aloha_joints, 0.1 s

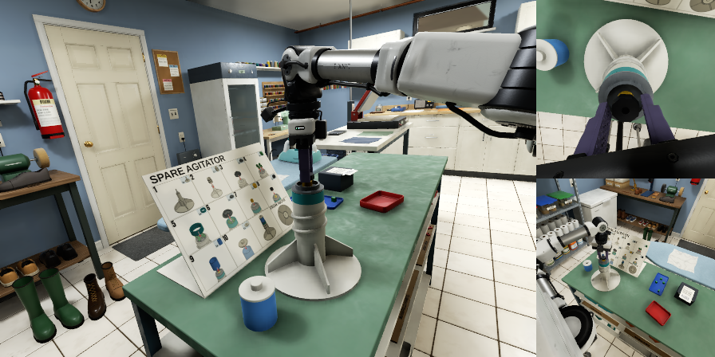R joints -99 104 77 104 74 99 -46, 572 340 239, 0 1 -100, 63 -77 0, 37. Torso joints 682. Base. Camera 155 719 403, 80 -53 -29, -57 -81 -9
[-1.736, 1.809, 1.340, 1.809, 1.286, 1.732, -0.808, 0.34, 0.682, 0.000, 0.000, 0.000]

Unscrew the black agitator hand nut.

[-1.735, 1.798, 1.331, 1.810, 1.294, 1.741, -0.269, 0.34, 0.682, 0.000, 0.000, 0.000]
